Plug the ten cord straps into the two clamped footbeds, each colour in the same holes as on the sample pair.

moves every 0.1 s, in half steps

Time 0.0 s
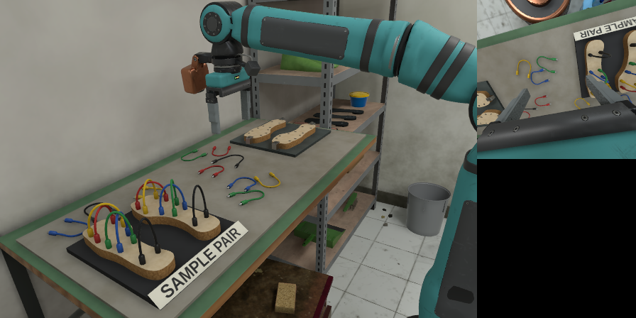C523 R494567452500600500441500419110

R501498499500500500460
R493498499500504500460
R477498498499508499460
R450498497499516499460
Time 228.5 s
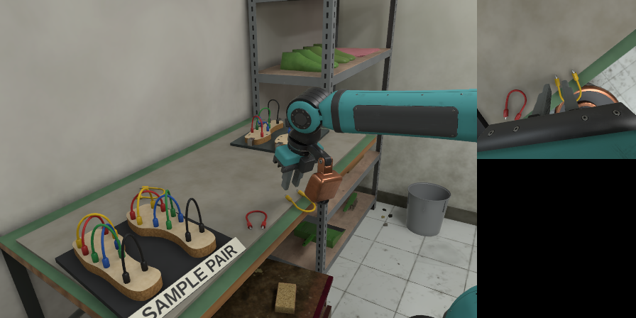C523 R528610452484594531589500545022

hold
R500510500
R501524501500502500500
R501540501
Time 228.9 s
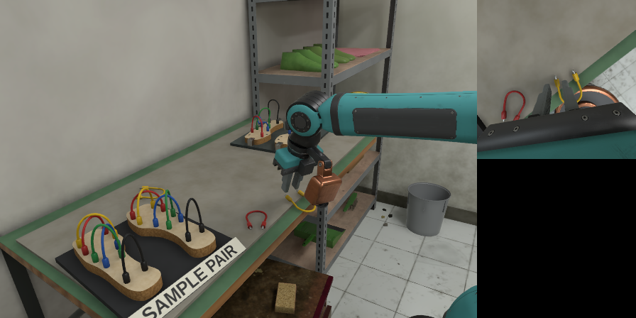C523 R528613452485594531589500545022

R501548501
R500544500
R500536500
R500520500
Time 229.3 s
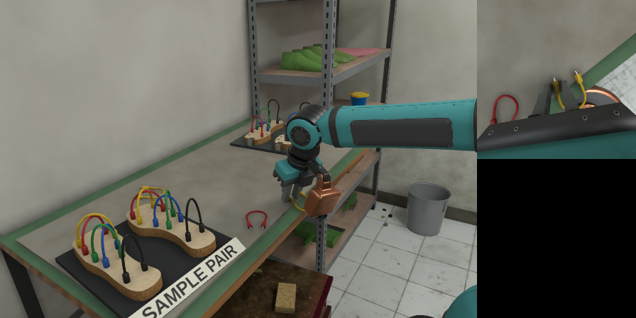C523 R528620452485594531590500544022

R501510499
hold
hold
R501502499500500500478
hold
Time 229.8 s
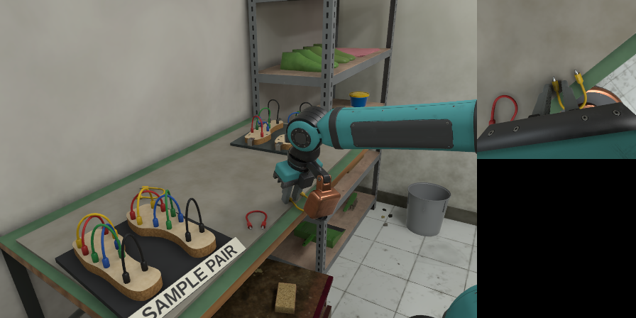C523 R528621452484594531590500544012

hold
hold
R501496501
R501486501499502499500
R501472501497508497500
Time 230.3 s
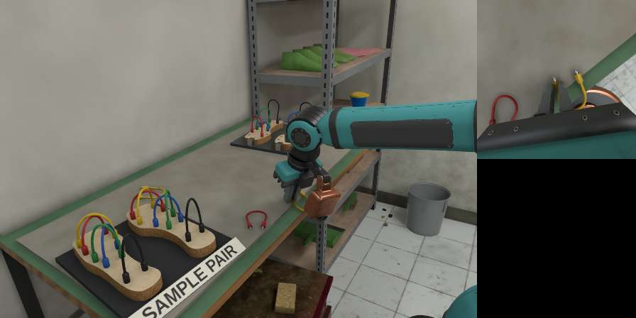C523 R528620452485594531590500544010

R502456504494516497500
R502450507489530495500
R503450511483546495500
R502456516477558495500
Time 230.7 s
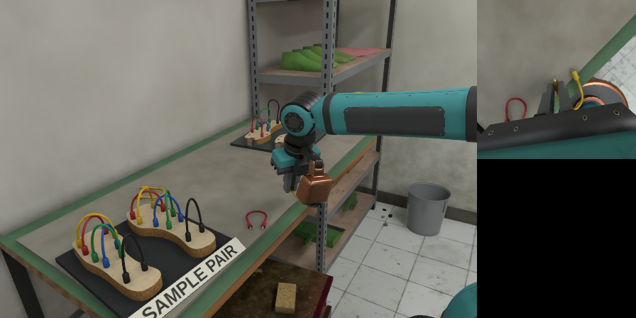C523 R529612454491596527596500529010

R502462518474566495500
R501464523472572498500
R499466530470574499500
R497466544470574505500
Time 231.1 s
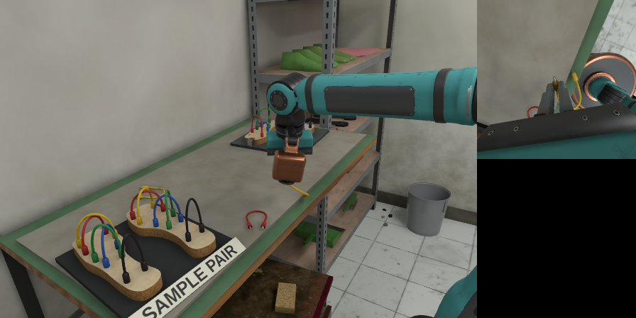C523 R528606457501599511599500487010

R496468565470572508500
R493468588472572512500
R491470605473574513500
R488470616476574516500
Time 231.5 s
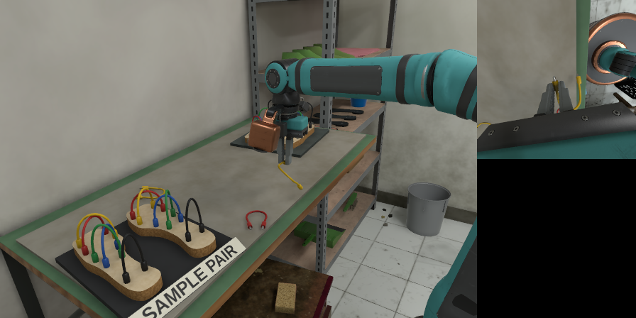C523 R527601471496600493584500445010

R489470622479574519500
R489470625482574522500
R487470626485574524500
R486470628488572527500
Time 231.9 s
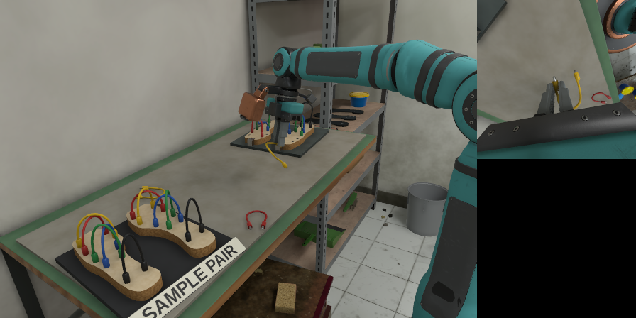C523 R525596493479597486551499414010

R485468629491572530500
R485468629495574531500
R486468630498574531500
R487470629502574530500
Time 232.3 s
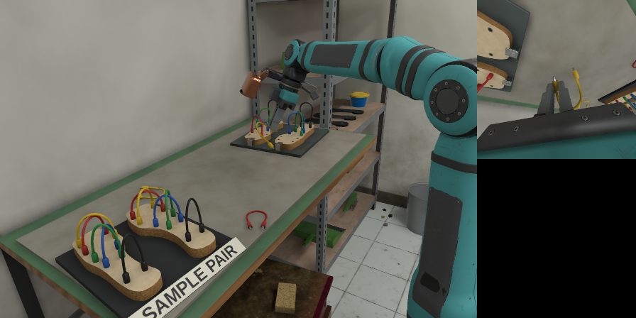C523 R523590517457590496508499400010

R487472626505574530500
R487478621508574530500
R490482615512574531500
R490488609516574529500
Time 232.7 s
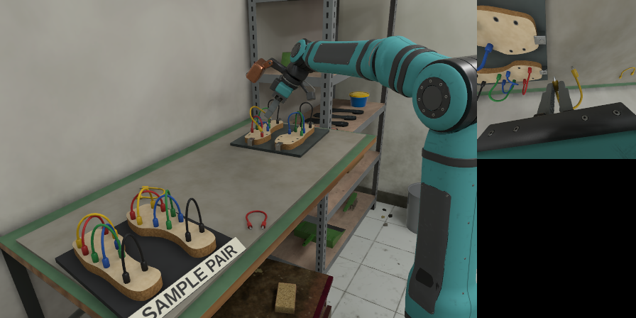C523 R521587539445581520464499407010

R494490605519574526500
R495494598520570522500
R498502589520564519500
R499516571519552515500
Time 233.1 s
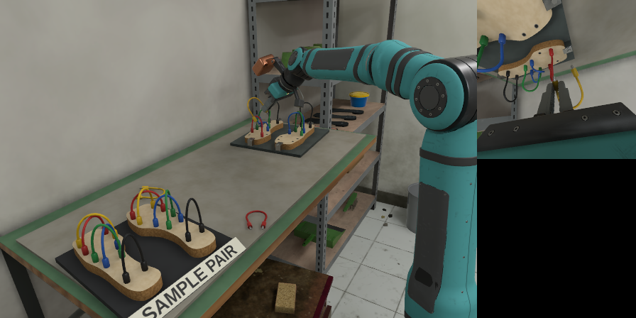C523 R521587558450570550429499430010

R503534549516536510500
R505550527510522504500
R505562513
R504562504503504500500
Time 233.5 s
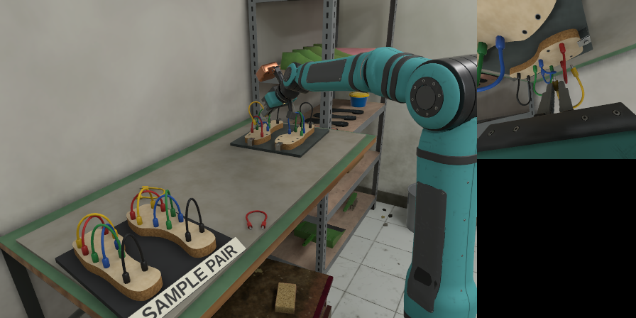C523 R521595565457565563417499444010

R504552501
R504538498
R503518497
R501508496
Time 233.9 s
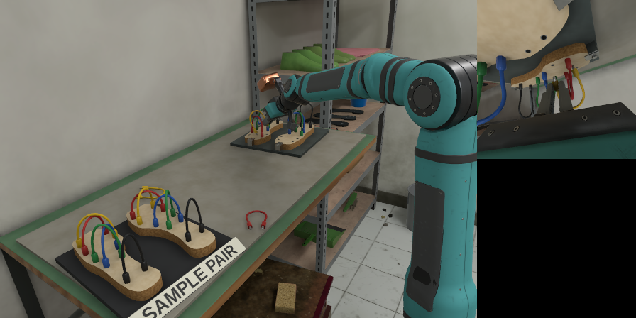C523 R522603566457564563417500444010

hold
hold
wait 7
R501496496
hold
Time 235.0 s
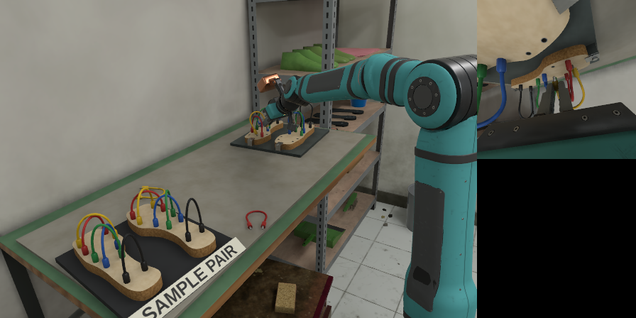C523 R522603565457564563417500444010

hold
R500496497
hold
hold
R499512499500500500507
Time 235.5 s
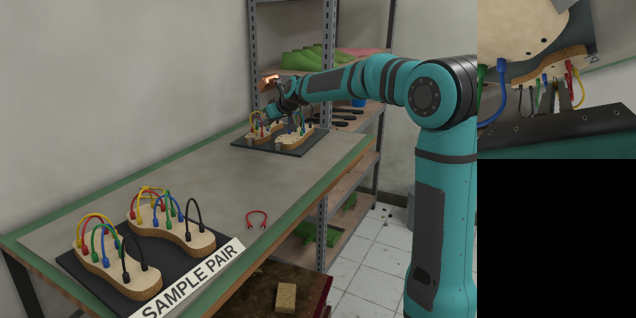C523 R522603565457564563417500444010

R496524502
R494528506
R494520506
R496512504
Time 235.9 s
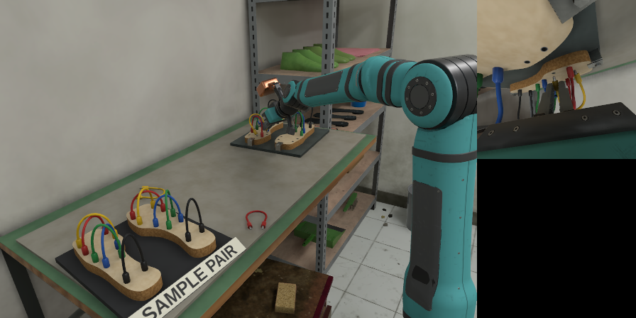C523 R521607566457564563417500444010

R496508502
R497506500
R499504499
R504502493
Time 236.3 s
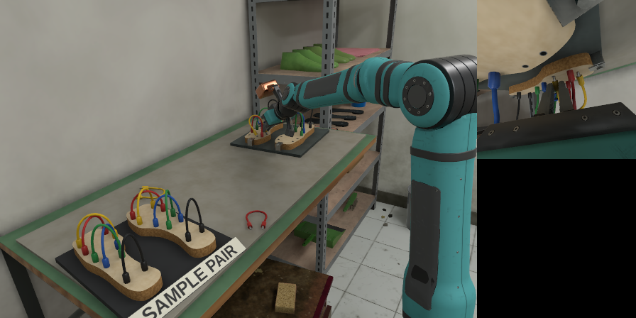C523 R521609567457564563417500444010

R508500488
R511498486
R510496484
R510496484499500499507
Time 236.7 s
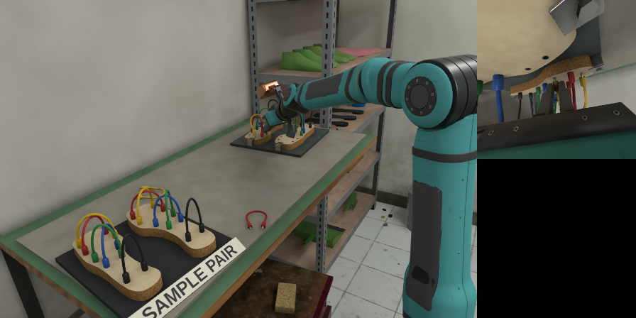C523 R522609566457564564417500444011

R507496487
R505498491
R503500494
R500500497
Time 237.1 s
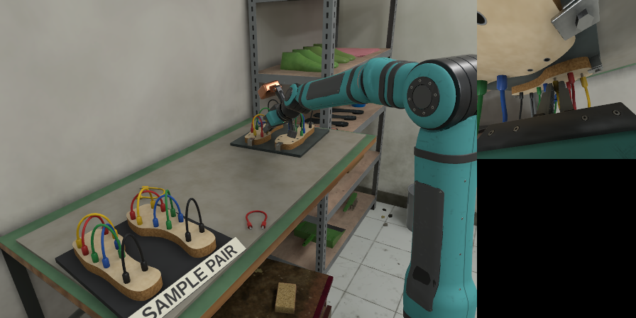C523 R522609565457564564417500444011

R499500499
hold
hold
R500500500499500499490
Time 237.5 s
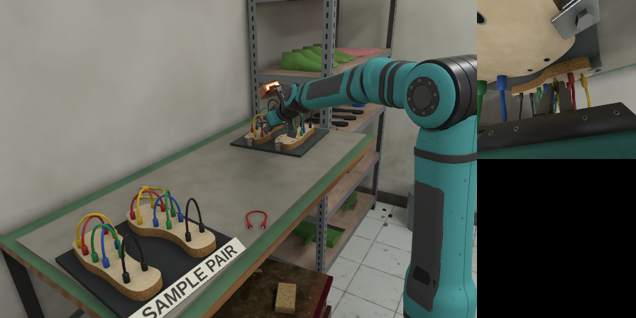C523 R522609565457564564417500444011

R500502500
R500508500
R500514500499500499500
R499520501496500499500
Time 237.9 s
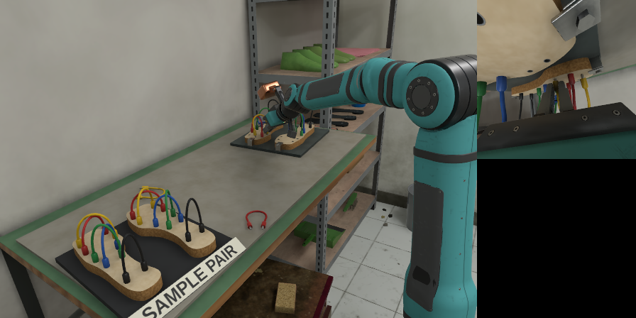C523 R522610565457564563417500444010

R497524503493500496500
R496524504
R496522504
hold
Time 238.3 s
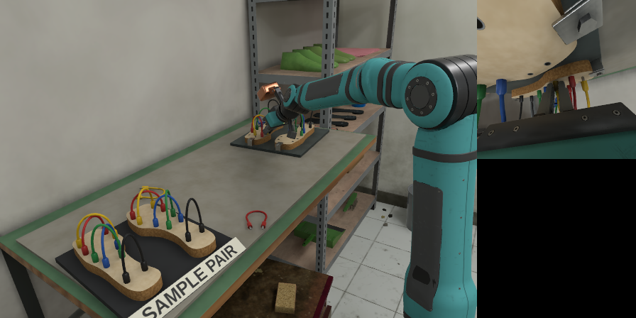C523 R522611565458566563417500444010

hold
R499514501499500499500
R500506500500500500500
R500504500501500501500
hold
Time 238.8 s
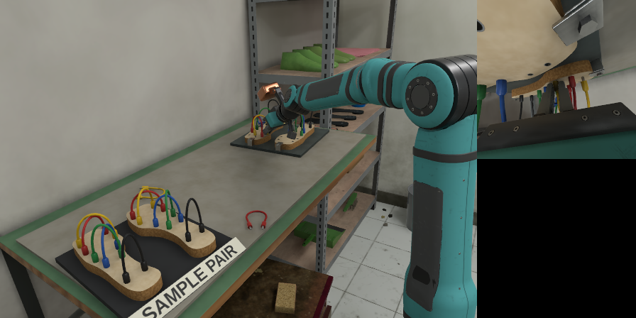C523 R522611565457565563417500444010

hold
hold
R500498497
R500496497500500500500
R500494497
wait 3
R500494497501500501512
